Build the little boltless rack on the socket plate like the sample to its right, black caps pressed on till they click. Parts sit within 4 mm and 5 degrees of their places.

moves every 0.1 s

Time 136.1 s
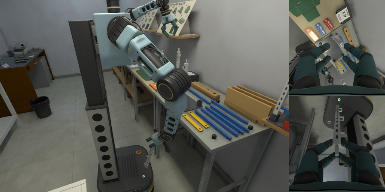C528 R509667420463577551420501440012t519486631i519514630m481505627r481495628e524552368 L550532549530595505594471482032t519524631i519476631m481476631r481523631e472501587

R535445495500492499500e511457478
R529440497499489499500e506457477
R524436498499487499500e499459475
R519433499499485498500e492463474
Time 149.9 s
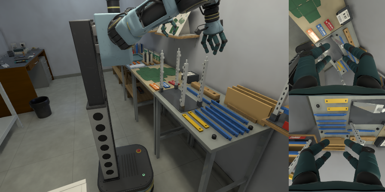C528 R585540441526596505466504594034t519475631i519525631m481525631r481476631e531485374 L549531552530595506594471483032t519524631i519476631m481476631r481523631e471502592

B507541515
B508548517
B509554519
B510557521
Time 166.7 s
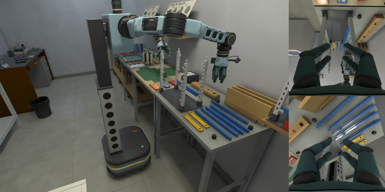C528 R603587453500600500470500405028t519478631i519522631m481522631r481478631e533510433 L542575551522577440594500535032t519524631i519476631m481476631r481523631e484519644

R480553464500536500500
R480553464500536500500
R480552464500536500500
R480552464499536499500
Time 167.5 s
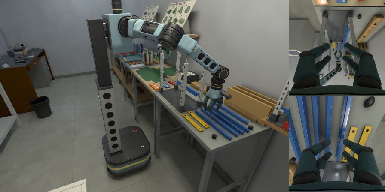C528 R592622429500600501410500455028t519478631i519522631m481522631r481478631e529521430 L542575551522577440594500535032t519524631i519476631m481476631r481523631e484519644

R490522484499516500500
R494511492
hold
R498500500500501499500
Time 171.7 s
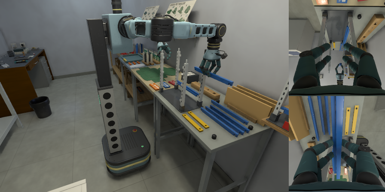C528 R589571452501600500406501466012t519486629i519515630m481515630r481486630e518513421 L542575551522577440594500535032t519524631i519476631m481476631r481523631e484519644

R496432530
R496432530e515482512
R495433532t499531481m500455461e516477514
R492436535e517476516
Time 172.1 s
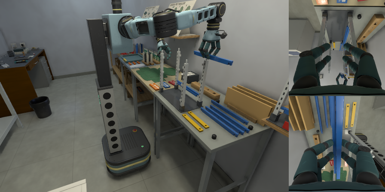C528 R588549461501600500406501466012t519486629i519515630m481515630r481486630e522508424 L542575551522577440594500535032t519524631i519476631m481476631r481523631e484519644

R486453540
R479482545
R474514544
R472539538
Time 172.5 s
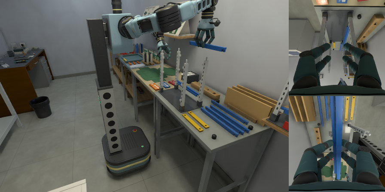C528 R583540475501600500406501466012t518486629i519515630m481515630r481486630e525504427 L542575551522577440594500535032t519524631i519476631m481476631r481523631e484519644

R472553532
R473560528
R473562527
R473563527
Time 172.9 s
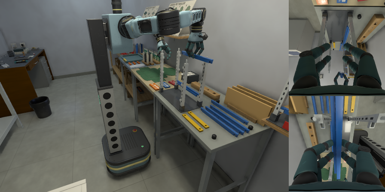C528 R574559485501600499406500465012t518486629i519515630m481515630r481486630e525508427 L542575551522577440594500535032t519524631i519476631m481476631r481523631e484519644

R473563527
R473564526
R473563526
R473563526
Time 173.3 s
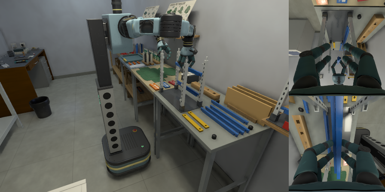C528 R566580494500600499406500466012t518486629i519515630m481515630r481486630e528512429 L542575551522577440594500535032t519524631i519476631m481476631r481523631e484519644

R473563525e520511519
R473563523
R471560518
R470557511
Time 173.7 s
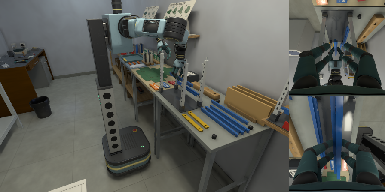C528 R558601501500600499406500466012t518486629i519515630m481515630r481486630e534516435 L542575551522577440594500535032t519524631i519476631m481476631r481523631e484519644

R471549504
R475539498
R481526496
hold
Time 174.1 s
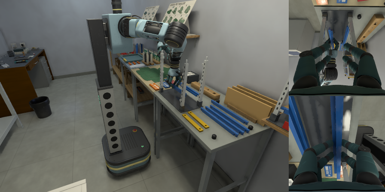C528 R550615502500600500406500465012t518486629i519515630m481515630r481486630e536521437 L542575551522577440594500535032t519524631i519476631m481476631r481523631e484519644

R494505499
Rt501531482m500454461
hold
hold
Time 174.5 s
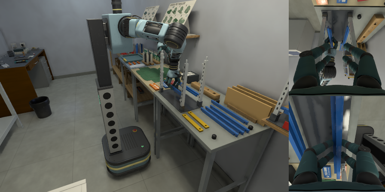C528 R549617502500600500406500465012t519486629i519515630m481515630r481486630e536522437 L542575551522577440594500535032t519524631i519476631m481476631r481523631e484519644

R496501501500502500500
R494503501500504500500
R493503498500504500500
R493501494500504500500
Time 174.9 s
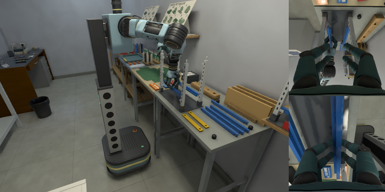C528 R548618502500600500405500468012t519486629i519515630m481515630r481486630e536522437 L542575551522577440594500535032t519524631i519476631m481476631r481523631e484519644

R492500493500501500500
R491501494500498500500
R491502497500496500500
R492502499500496500500
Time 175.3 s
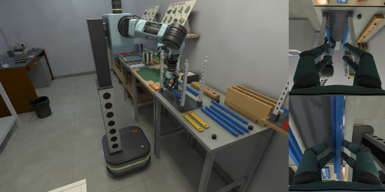C528 R545618499500600500405500468012t519486629i519515630m481515630r481486630e534523435 L542575551522577440594500535032t519524631i519476631m481476631r481523631e484519644

R494504500500497500500
R496507501
R498509501e505501506
R499509500
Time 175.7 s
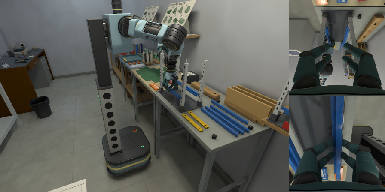C528 R544620500500600501406500465012t519486629i519515630m481515630r481486630e535523436 L542575551522577440594500535032t519524631i519476631m481476631r481523631e484519644

R499507500
hold
hold
hold
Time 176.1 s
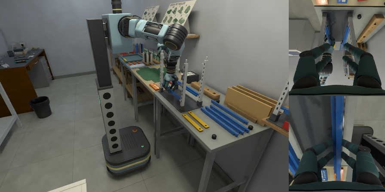C528 R544622500500600501406500465012t519486629i519515630m481515630r481486630e535523437 L542575551522577440594500535032t519524631i519476631m481476631r481523631e484519644

hold
Rt500524488i500462474m500462473r500537474
Rt500508497i500485494m500485494r500514494
Rt500499500i500501500m500501500r500499500
Rt500497500i500503500m500503500r500497500
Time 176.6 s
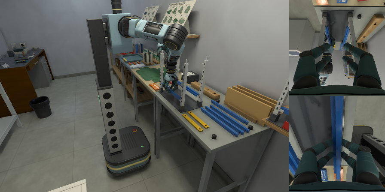C528 R544622500500600501406500465016t519484630i519516630m481516630r481484630e535523437 L542575551522577440594500535032t519524631i519476631m481476631r481523631e484519644

Rt500497500i500503500m500503500r500497500
hold
hold
Ri500502500m500502500r500499500
R498498500t500498501m500503501r500498501 L498498500
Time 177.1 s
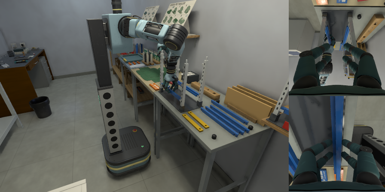C528 R544622500500600500406500465021t519482630i519519630m481519630r481481630e535524437 L542575551522577440594500535032t519524631i519476631m481476631r481523631e484519644

R500490500t500497501i500503501r500497501 L498491500
R501480502 L499482500
R501466505 L499469500
R499454509m500501500 L498458500
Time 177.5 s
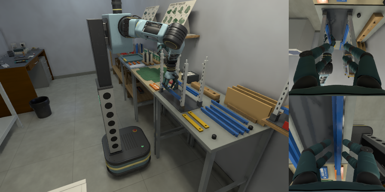C528 R545617500500600501406500465026t519479631i519521631m481521631r481479631e534522435 L542570551522577440594500535032t519524631i519476631m481476631r481523631e484517645

R496445513r500499500 L498448500
R494439516 L498443500
R493436517e502480500 L498444500
R493435516e503478502 L499447500e500487499
